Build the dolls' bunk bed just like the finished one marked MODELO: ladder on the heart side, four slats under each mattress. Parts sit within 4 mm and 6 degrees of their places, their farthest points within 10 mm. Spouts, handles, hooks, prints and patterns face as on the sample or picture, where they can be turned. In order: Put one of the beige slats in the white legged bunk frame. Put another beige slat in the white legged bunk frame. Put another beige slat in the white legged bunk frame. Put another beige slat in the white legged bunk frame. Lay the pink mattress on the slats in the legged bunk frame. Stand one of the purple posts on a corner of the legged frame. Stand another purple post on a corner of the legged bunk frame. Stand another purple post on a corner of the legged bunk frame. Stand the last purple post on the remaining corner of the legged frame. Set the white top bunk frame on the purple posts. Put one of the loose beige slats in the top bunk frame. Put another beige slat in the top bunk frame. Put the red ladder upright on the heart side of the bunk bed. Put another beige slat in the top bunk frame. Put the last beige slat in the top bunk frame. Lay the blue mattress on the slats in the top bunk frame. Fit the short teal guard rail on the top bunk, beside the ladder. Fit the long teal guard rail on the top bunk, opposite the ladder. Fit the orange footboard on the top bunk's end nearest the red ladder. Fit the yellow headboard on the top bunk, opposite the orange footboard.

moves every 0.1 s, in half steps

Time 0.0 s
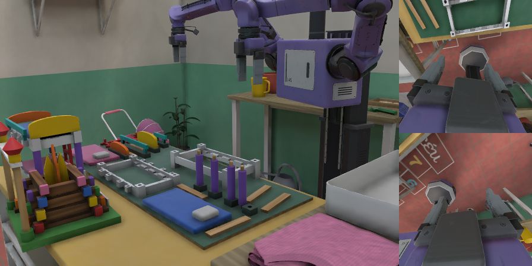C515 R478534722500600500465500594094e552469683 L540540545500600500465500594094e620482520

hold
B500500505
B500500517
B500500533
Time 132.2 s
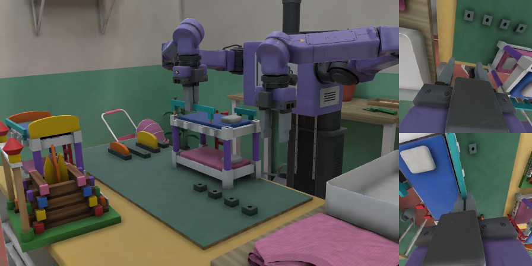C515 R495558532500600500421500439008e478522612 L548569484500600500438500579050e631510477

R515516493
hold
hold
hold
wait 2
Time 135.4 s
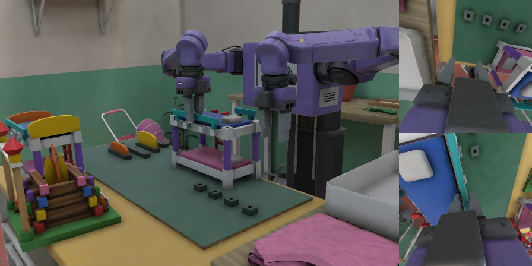C515 R496565531500600500421499438023e478527612 L547569484500600500438500579050e631511477

R496454503
R484432513e499456513
R466426534500500500505e491460526
R435444560e478474560
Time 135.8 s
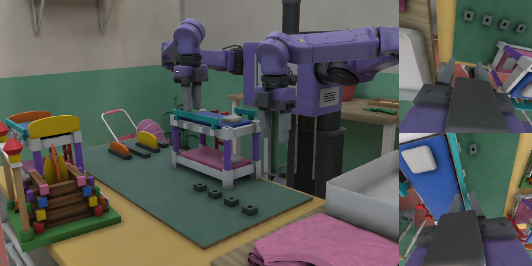C515 R494556533499600500421499438025e477520614 L547569484500600500438500579050e631510477

R409474584e468496584
R392498598e466514601
R388510601e472522600
R388518601502500500500e479526596
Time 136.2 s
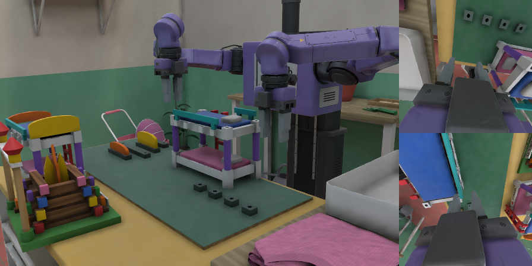C515 R477553549500600499421499438028e472521630 L547569484500600500438500579050e631510477

R390524600e485534595
R390530600e492534589 Le502500500
R390534600e497536584 Le502500500
R392544600e500538580
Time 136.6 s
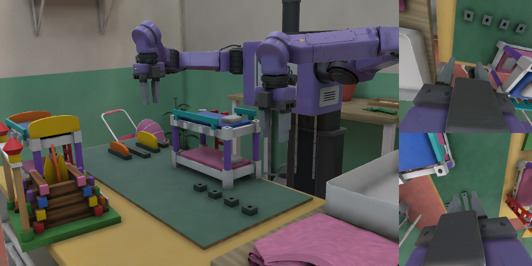C515 R457558566500600500421500438028e470527646 L547569484500600500438500579050e631510477

R394548598e506540570
R397558595e509542563
R400566590e512542557
R406578587e512542547
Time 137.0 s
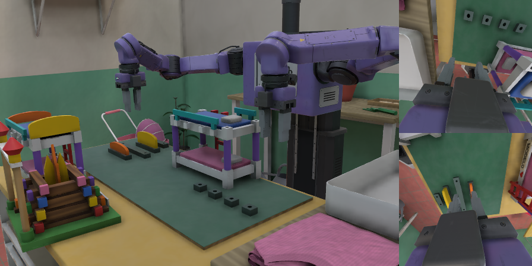C515 R439567583500600500421500438028e471534657 L547569484500600500438500579050e631510477

R411590582e512542538
R422602569e512544528
R436612556e512546520
R459608537e511542512
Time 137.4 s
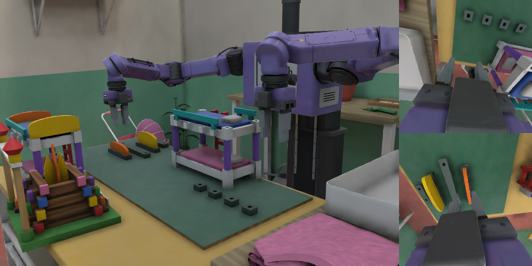C515 R425584595501600500421501438028e473542663 L547569484500600500438500579050e631511477

R476592521e510534508
R491558508
R498528502
hold
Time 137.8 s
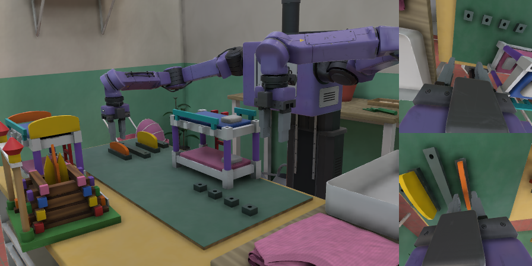C515 R422596598500600500421500438028e474546664 L547569484500600500438500579050e631510477

hold
hold
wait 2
R502498498
hold
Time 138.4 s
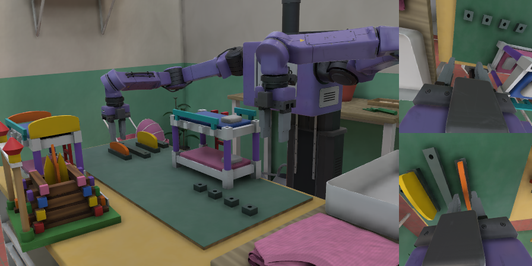C515 R422596598500600500421500438028e474546664 L547569484500600500438500579050e631510477

hold
hold
R502524498
R501544496500502500500
R502554498
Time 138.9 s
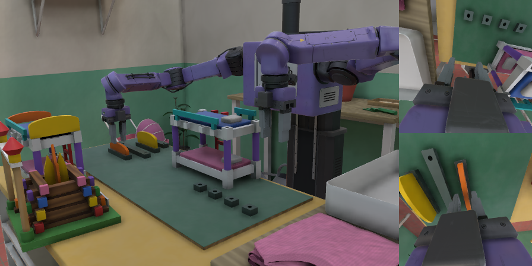C515 R422599598500600500421500439028e475547663 L547569484500600500438500579050e631510477

R500544500
R500526502
R500512500500500500472
hold
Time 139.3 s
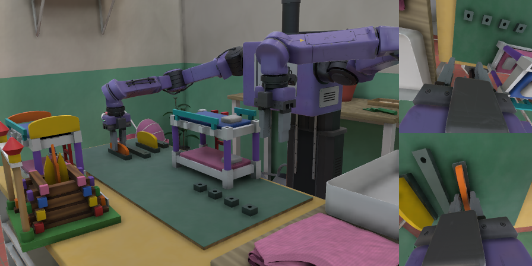C515 R422605598500600500421500439010e475549663 L547569484500600500438500579050e631510477

hold
hold
R500496500
R500474500e500498502
R504446497500502500500e499488504
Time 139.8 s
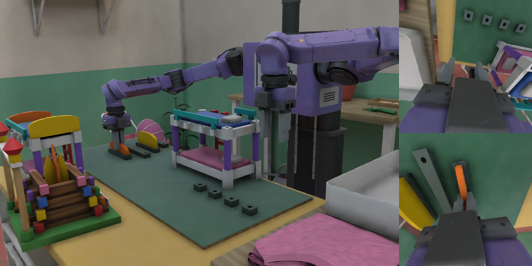C515 R422604598500600500421500439010e475549663 L547569484500600500438500579050e631510477

R524414489500516500500e496472509
R551394479500532500500e495460513
R581386467500552500500e495454515
R603390456500566500500
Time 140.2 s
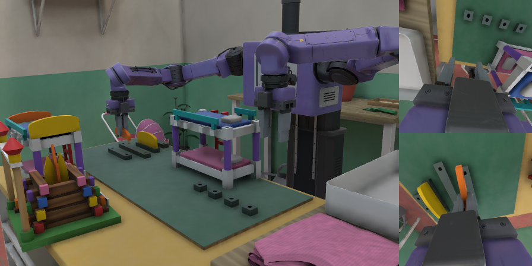C515 R429588594499600500412499452010e474543665 L547569484500600500438500579050e631510477

R619400451502576498500
R628406447502582498500
R631412444499586496500e490442482
R635416443500588498500e490442471 Le498500500
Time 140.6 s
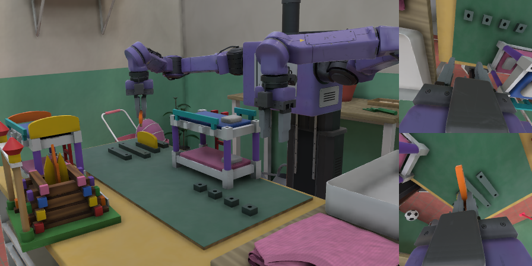C515 R450571585499600500400499498010e473533665 L547569484500600500438500579050e631510477

R637422443500590498500e490440463
R639430443500590498500
R643438440500592498500
R641454440500592498500
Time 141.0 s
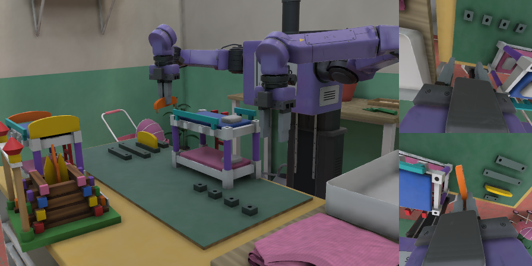C515 R474558575499600500413499549010e471522657 L547569484500600500438500579050e631510477

R617484451500576498500e501452445
R583514466500554498500e501478457
R545524482500530498500
R519516492500514498500
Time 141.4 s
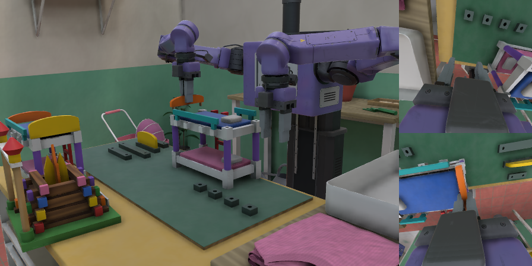C515 R490558569499600500437499577010e471515649 L547569484500600500438500579050e631510477

R506506499
hold
hold
R500504500
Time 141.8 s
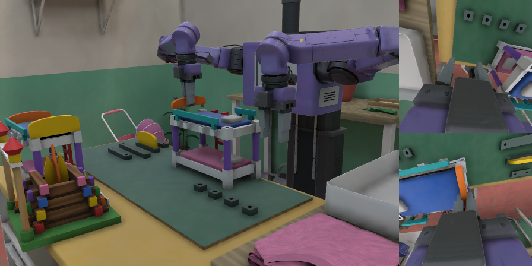C515 R491558568500600500438500579010e471515649 L547569484500600500438500579050e631510477

R498510498
R498516500
R498518500
R500518500
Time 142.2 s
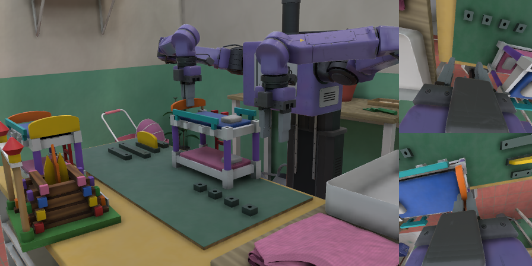C515 R491561568500600500438500579010e471516649 L547569484500600500438500579050e631510477

R500516500
R500514500
hold
hold
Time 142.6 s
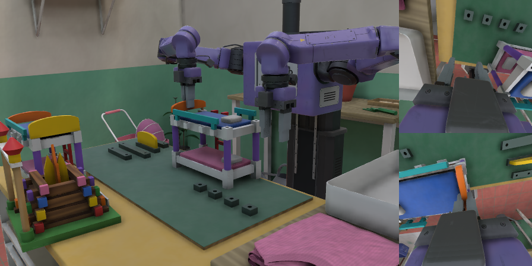C515 R491562568499600500438500579010e471517649 L548569484500600500438500579050e631510477

hold
hold
R500516500
R500522500
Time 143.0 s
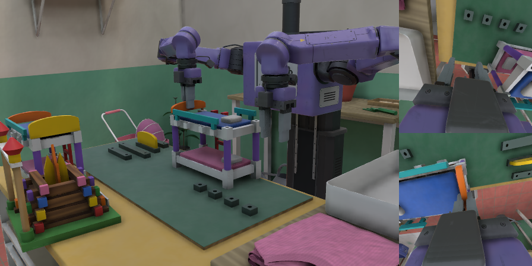C515 R491562568499600499438500579010e471517649 L548569484500600500438500579050e631510477

R500526500
R500526500
R500528500e498518498
R500528502e498520498
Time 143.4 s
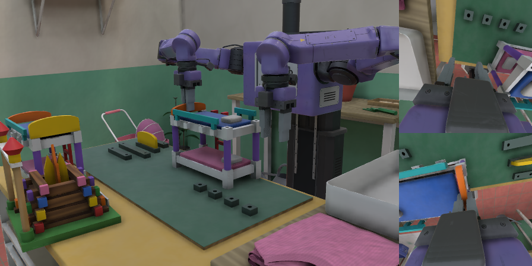C515 R491564568499600500438500579010e471518649 L548569484500600500438500579050e631510477

R500526502
hold
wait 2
R500514500
R500504500
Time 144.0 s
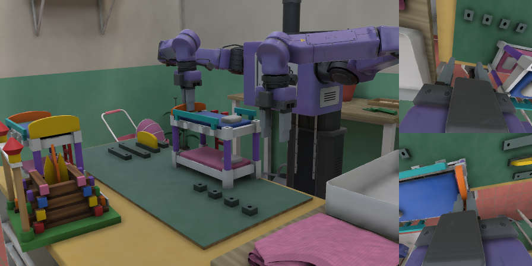C515 R491564568499600500438500579010e471519649 L548569484500600500438500579050e631510477

R500500500
R500500500502500498516
hold
hold
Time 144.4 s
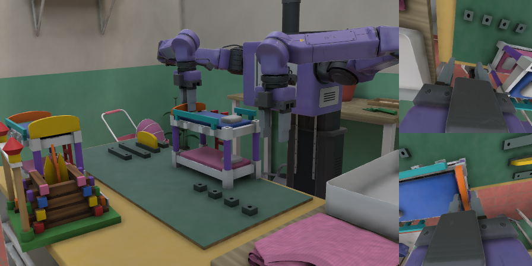C515 R491564568500600500438500579026e471518649 L547569484500600500438500579050e631510477

hold
R500496502
R500474502
R498448502500502500500e504474501
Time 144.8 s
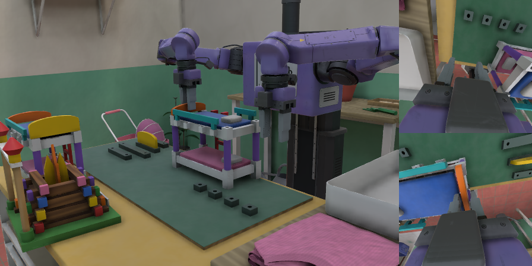C515 R491562568500600500438500579026e471517649 L547569484500600500438500579050e631510477

R487420515500514500500e509460514
R470410533500530500500e515452534
R442438563500558500500e519466570
R419482590500584500500e521494600
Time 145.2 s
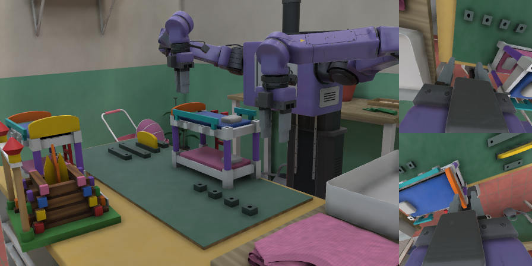C515 R484549575500600500457500591026e473510655 L548569484500600500438500579050e631510477

R404528608500600500500e524522614
R401554612500602500500e527540611
R404572608502600500500e532546604
R407584603502598500500e533552589
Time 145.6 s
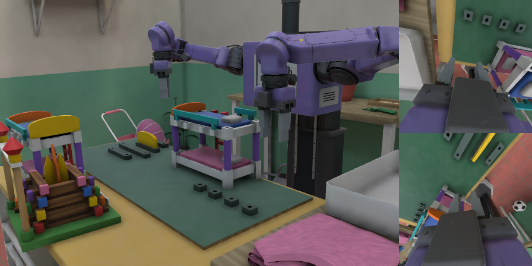C515 R467558594501600499517500599026e478516674 L547569484500600500438500579050e631510477

R410594598502594502500
R414602596502588502500
R421612590502582502500
R429618580500572502500
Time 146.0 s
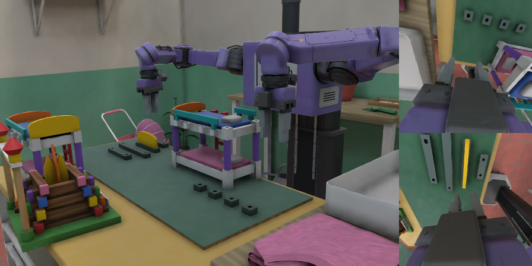C515 R453576610501600500565500576026e483524687 L547569484500600500438500579050e631510477

R449612558500554502500
R467596537500534502500
R483562518500516502500
hold
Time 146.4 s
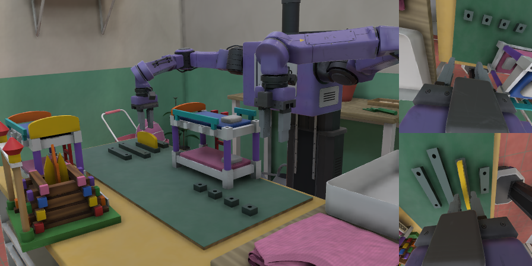C515 R447591617500600500579500561026e486528690 L547569484500600500438500579050e631510477

hold
hold
R502500500500500500500
R500504500
R500526500
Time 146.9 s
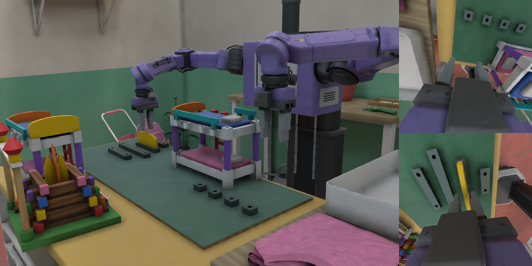C515 R447592617500600500579500561026e486528690 L547569484500600500438500579050e631510477

R498548500
R498554502
R498542500
R500526502
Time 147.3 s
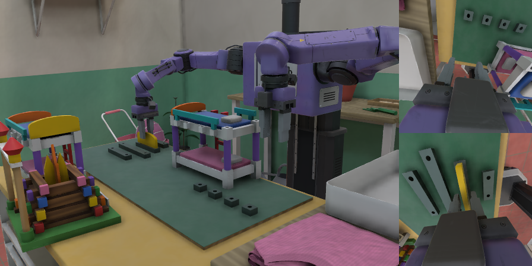C515 R447600617500600500579500561026e485529690 L547569484500600500438500579050e631510477

R500510500500500500474
hold
R500500500
hold
R500496500
